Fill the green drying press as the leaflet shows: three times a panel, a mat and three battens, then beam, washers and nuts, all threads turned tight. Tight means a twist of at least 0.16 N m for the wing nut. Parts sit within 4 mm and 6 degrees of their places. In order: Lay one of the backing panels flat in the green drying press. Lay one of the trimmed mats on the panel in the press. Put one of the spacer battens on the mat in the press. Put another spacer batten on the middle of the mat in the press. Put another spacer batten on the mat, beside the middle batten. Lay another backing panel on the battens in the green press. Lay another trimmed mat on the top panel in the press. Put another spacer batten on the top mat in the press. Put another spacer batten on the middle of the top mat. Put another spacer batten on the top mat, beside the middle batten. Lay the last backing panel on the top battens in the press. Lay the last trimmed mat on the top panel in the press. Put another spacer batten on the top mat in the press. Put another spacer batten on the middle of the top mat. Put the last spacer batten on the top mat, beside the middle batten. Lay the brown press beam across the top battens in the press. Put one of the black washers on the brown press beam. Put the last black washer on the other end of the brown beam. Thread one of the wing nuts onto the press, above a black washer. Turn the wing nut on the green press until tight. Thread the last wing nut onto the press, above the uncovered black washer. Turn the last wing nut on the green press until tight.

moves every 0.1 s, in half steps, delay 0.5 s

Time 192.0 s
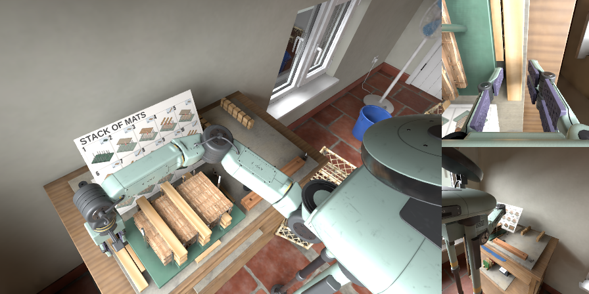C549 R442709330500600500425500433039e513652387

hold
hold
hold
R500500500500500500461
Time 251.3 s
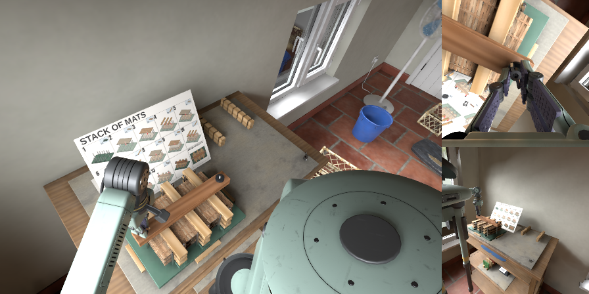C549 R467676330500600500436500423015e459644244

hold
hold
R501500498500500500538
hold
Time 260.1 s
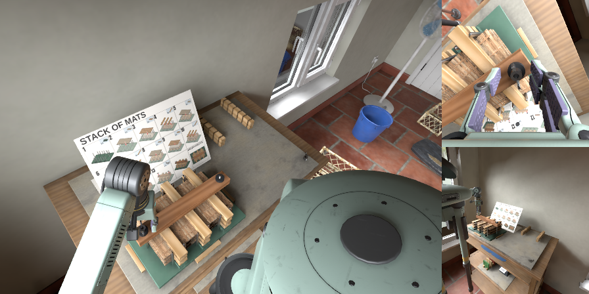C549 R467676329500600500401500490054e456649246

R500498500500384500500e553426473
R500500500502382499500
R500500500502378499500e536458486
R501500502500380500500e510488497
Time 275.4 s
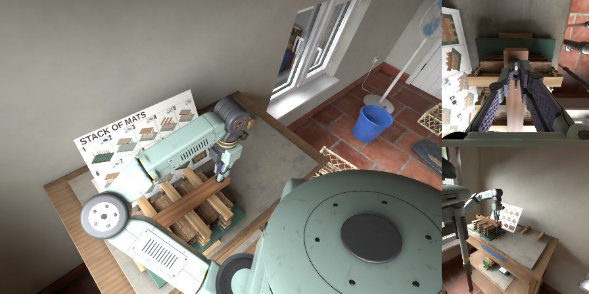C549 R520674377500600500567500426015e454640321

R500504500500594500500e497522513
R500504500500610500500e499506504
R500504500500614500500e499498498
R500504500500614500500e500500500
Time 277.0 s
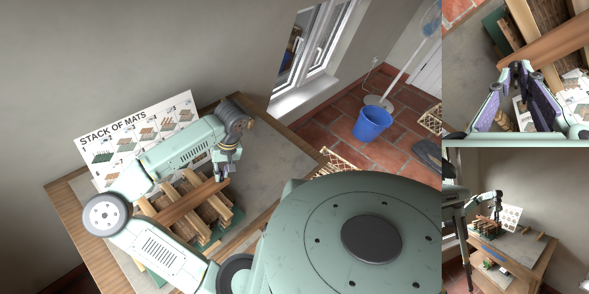C549 R520675377500600500401500512015e454644323

hold
R500504500500502500538
hold
hold
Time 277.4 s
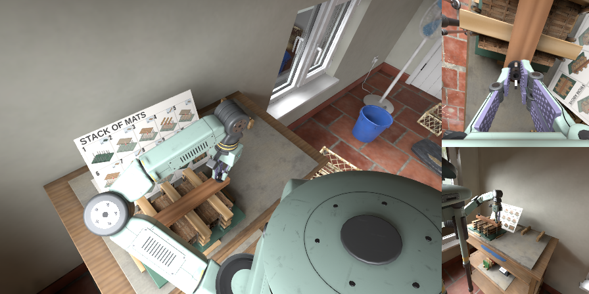C549 R520675377500600500419500558015e453646325

hold
hold
hold
hold
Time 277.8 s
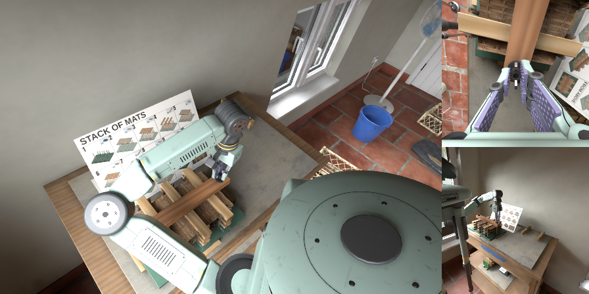C549 R520676377500600500419500559019e453647325

hold
R500498500500472500500
R500496500500426500500
R498496501500392500500e509438458
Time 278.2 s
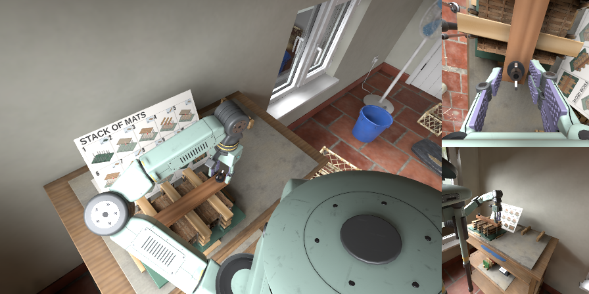C549 R520676377500600500419500559052e453647325

R498498501500382500500
R500500500500380500500e509462473
R501500502502382499500e504490491
R499500502502382499500e499500496
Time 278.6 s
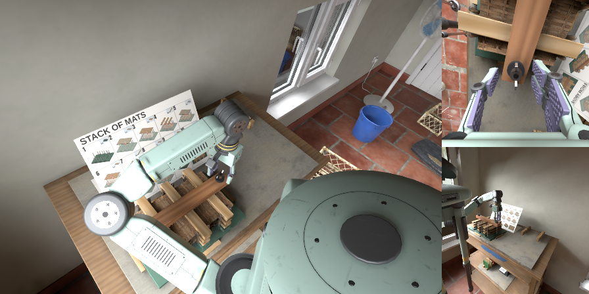C549 R520675377500600500411500545053e454643323

R498500501500380500500e498502499
R500500500500382500500e498502501
R500500500500382500500e499500498
R500500500500380500500e499498498
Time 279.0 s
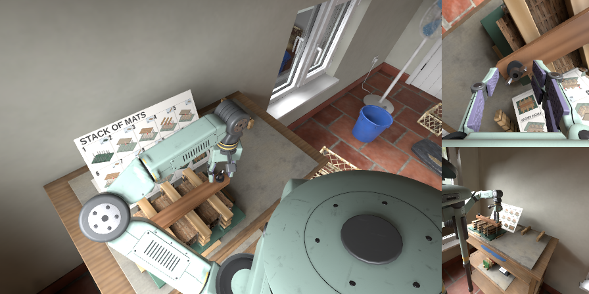C549 R520675377500600500408500461053e456634317

R500500500500380500500e498502499
R500500500500380500500e498504501
R499500498500380500500e498504501
R499500498500382500500e498496494
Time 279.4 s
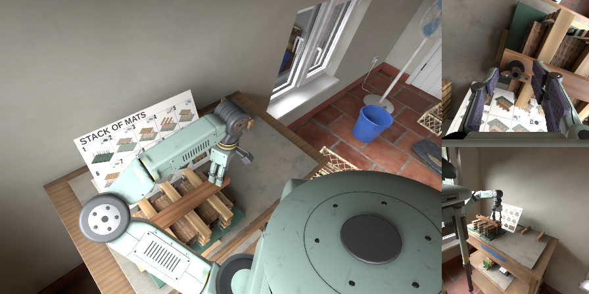C549 R520675377500600500484500401053e456634317

R500500500500382500500e500494494
R500500500500380500500e499500498
R500500500500380500500e499504502
R499500498500380500500e497506503
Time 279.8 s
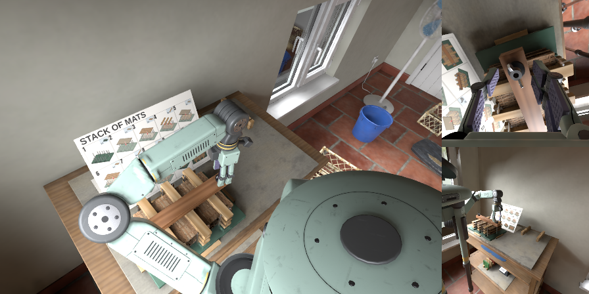C549 R520675377500600500559500419053e456634317

R499500498500382500500e501496496
R500500500500382500500e503492495
R502500499500380500500e502498499
R502500499500380500500e499504504
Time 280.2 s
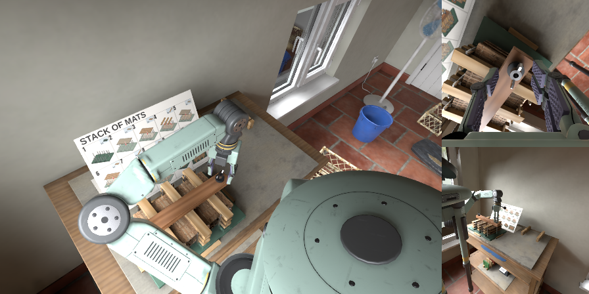C549 R520675377500600500600500507053e456634316

R500500500500382500500e499506504
R500500500500382500480e504488493
R500500500500378500500e516460477
R500500500500406500460e513466480
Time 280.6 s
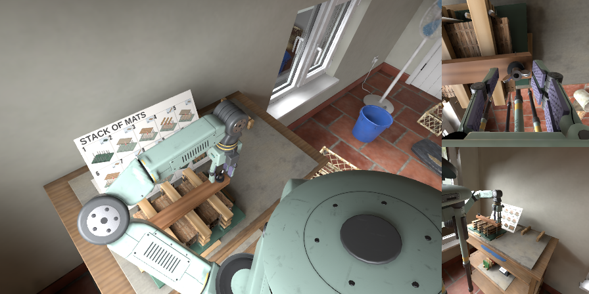C549 R520675377500600500566500575053e456633316

R500500500500456500460
R501500502499488498460
R500500500500500500466
hold
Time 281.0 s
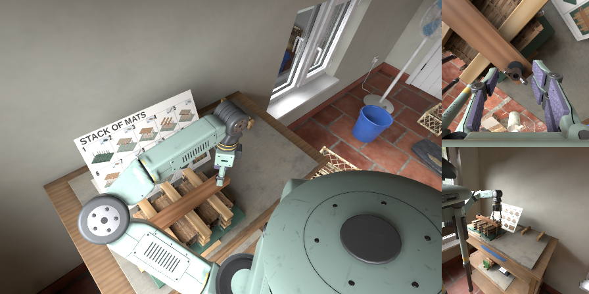C549 R520675377500600500482500598052e457629313

hold
hold
hold
hold
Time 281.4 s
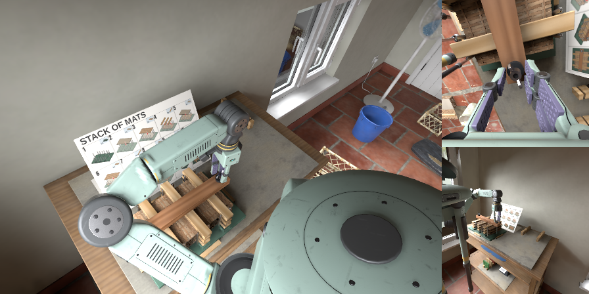C549 R520675377500600500453500588021e458628313

hold
R500500500500526500500
R500500500500574500500e483546530
R499500498500608500500
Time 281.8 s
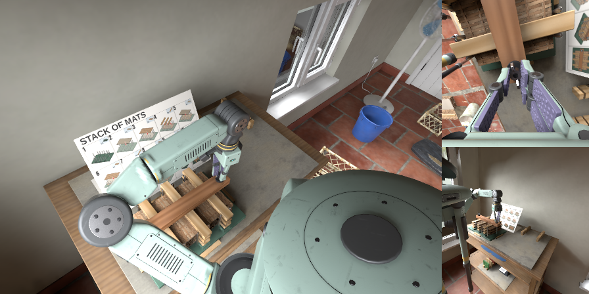C549 R520675377500600500453500588016e458628313

R499500498500618500500e481568545
R498500499500622500500
R498500501500618500500e496532522
R498500501500618500500e501504502
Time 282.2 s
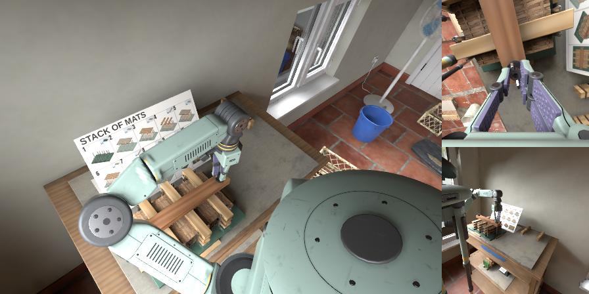C549 R520675377500600500467500595015e456632315

R498500501500618500500e499498498
R498500501500618500500e501496498
R498500501500620500500e501494496
R498500501500620500500e501502502
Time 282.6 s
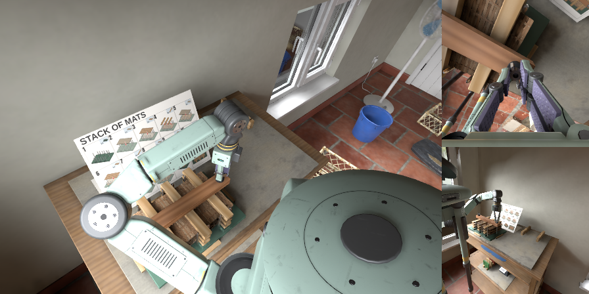C549 R520675377500600500553500585015e453644323

R498500501500618500500e501502502
R498500501500620500500e501494498
R498500501500622500500e500498500
R500500500500618500500e501502502
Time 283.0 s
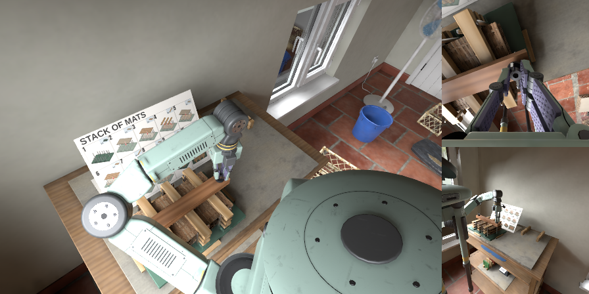C549 R520675377500600500599500513015e453643323

R500500500500622500500e501502502
R500500500500618500500e500498500
R500500500500618500500e501492496
R500500500500620500500e500500500
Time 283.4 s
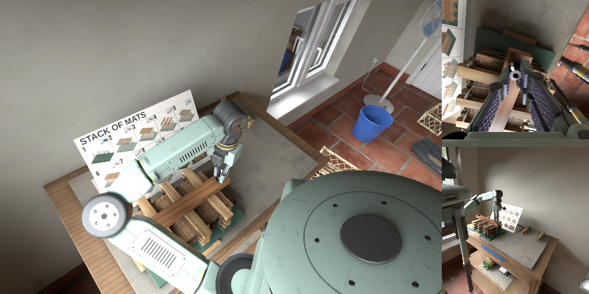C549 R520675377500600500572500431015e453643323

R500500500500620500500e499506502
R500500500500620500500e500500500
R500500500500618500500e499498498
R500500500500618500500e499498496
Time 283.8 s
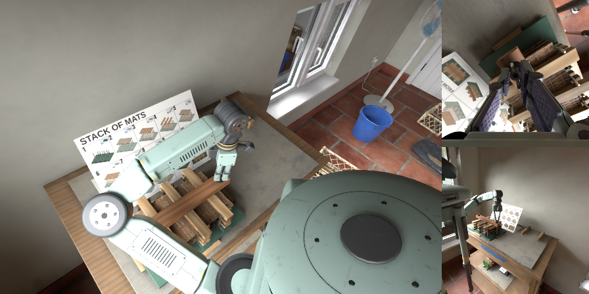C549 R520675377500600500491500400015e454643323

R500500500500622500500e499498496
R500500500500618500500e498502501
R500500500500614500500
R500500500500584500500
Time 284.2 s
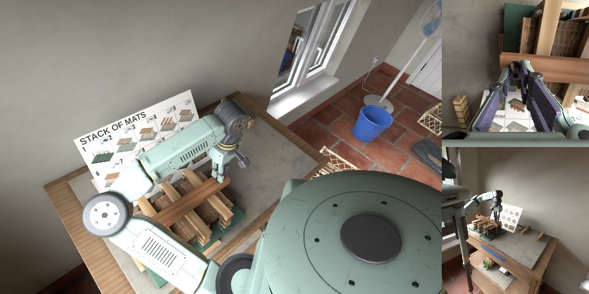C549 R520675377500600500417500445015e454643323

R500500500499540498500
hold
hold
R500500500500500500538
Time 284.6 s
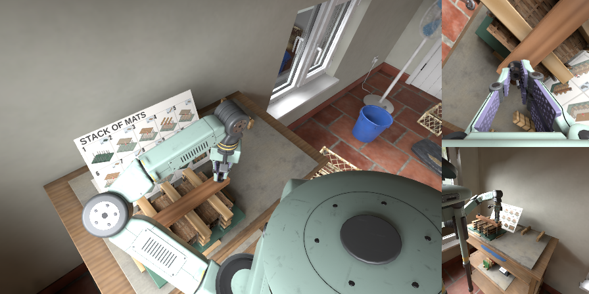C549 R520675377500600500405500530015e453646325

hold
hold
hold
hold
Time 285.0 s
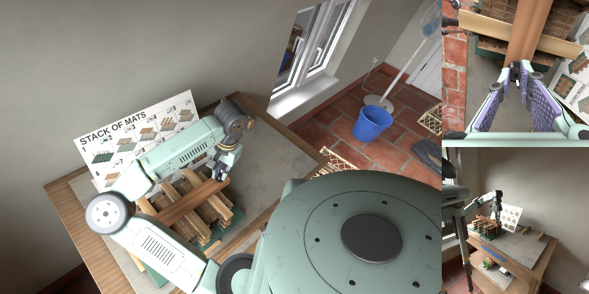C549 R520675377500600500416500555015e453649327

hold
hold
hold
R500500500500492500500
